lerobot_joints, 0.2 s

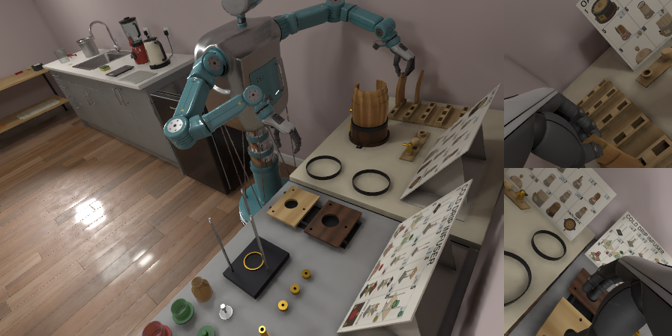R joints 32 65 -34 138 39 -83 57, 412 -271 962, 0 0 -100, 100 0 0, 59, tips 15 10 124, 24 84 125, 6 84 125. L joints 101 64 -111 82 81 -41 24, 577 431 952, -4 0 -100, -100 1 4, 3, tips 15 -38 123, 23 -55 125, 6 -56 125. Torso joints 326. Base. Camera 983 -973 1575, -60 53 -60, 76 62 -21
{"right_j1.pos": 31.7, "right_j2.pos": 64.6, "right_j3.pos": -34.0, "right_j4.pos": 138.4, "right_j5.pos": 38.7, "right_j6.pos": -82.8, "right_j7.pos": 57.3, "right_grip.pos": 62, "right_thumb_x.pos": 15.1, "right_thumb_y.pos": 9.7, "right_thumb_z.pos": 124.4, "right_index_x.pos": 23.9, "right_index_y.pos": 84.4, "right_index_z.pos": 125.4, "right_middle_x.pos": 6.0, "right_middle_y.pos": 84.1, "right_middle_z.pos": 125.4, "left_j1.pos": 100.9, "left_j2.pos": 63.9, "left_j3.pos": -110.9, "left_j4.pos": 82.0, "left_j5.pos": 80.8, "left_j6.pos": -41.1, "left_j7.pos": 24.0, "left_grip.pos": 3, "left_thumb_x.pos": 14.7, "left_thumb_y.pos": -37.6, "left_thumb_z.pos": 123.4, "left_index_x.pos": 23.4, "left_index_y.pos": -54.7, "left_index_z.pos": 125.3, "left_middle_x.pos": 6.0, "left_middle_y.pos": -55.5, "left_middle_z.pos": 124.7, "t1.pos": 325.9, "forward.pos": 0.0, "left.pos": 0.0, "turn_left.pos": 0.0}

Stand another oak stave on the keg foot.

{"right_j1.pos": 31.7, "right_j2.pos": 64.7, "right_j3.pos": -34.0, "right_j4.pos": 138.4, "right_j5.pos": 38.7, "right_j6.pos": -82.7, "right_j7.pos": 57.3, "right_grip.pos": 62, "right_thumb_x.pos": 15.3, "right_thumb_y.pos": 9.4, "right_thumb_z.pos": 124.4, "right_index_x.pos": 23.8, "right_index_y.pos": 85.0, "right_index_z.pos": 125.4, "right_middle_x.pos": 6.0, "right_middle_y.pos": 84.2, "right_middle_z.pos": 125.4, "left_j1.pos": 103.9, "left_j2.pos": 65.0, "left_j3.pos": -109.1, "left_j4.pos": 83.6, "left_j5.pos": 81.7, "left_j6.pos": -45.6, "left_j7.pos": 23.3, "left_grip.pos": 0, "left_thumb_x.pos": 23.8, "left_thumb_y.pos": -87.3, "left_thumb_z.pos": 87.5, "left_index_x.pos": 16.9, "left_index_y.pos": -26.8, "left_index_z.pos": 109.4, "left_middle_x.pos": 4.4, "left_middle_y.pos": -29.9, "left_middle_z.pos": 107.4, "t1.pos": 326.0, "forward.pos": 0.0, "left.pos": 0.0, "turn_left.pos": 0.0}
